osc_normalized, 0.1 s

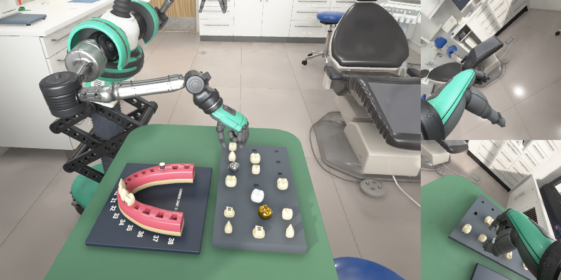R 562 -441 80, 0 -1 -100, 100 2 0, 19, tips 14 23 125, 15 71 125, 6 43 74, -10 40 66, -22 39 59. L 408 435 279, 0 0 -100, -100 0 0, 96, tips 15 12 123, 21 -106 124, 4 -106 125, -13 -107 122, -28 -104 102. Base. Camera 584 -1186 584, -10 83 -55, 99 11 -1

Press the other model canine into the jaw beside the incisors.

[0.000, 0.000, 0.000, 0.000, 0.000, 0.000, 0.61, 0.000, 0.000, 0.000, 0.000, 0.000, 0.000, 0.000, 0.000, 0.000, 0.000, 0.000, 0.000, 0.000, 0.000, 0.000, 0.000, 0.000, 0.000, 0.000, 0.000, 0.000, -1.00, 0.000, 0.000, 0.000, 0.000, 0.000, 0.000, 0.000, 0.000, 0.000, 0.000, 0.000, 0.000, 0.000, 0.000, 0.000, 0.000, 0.000, 0.000]
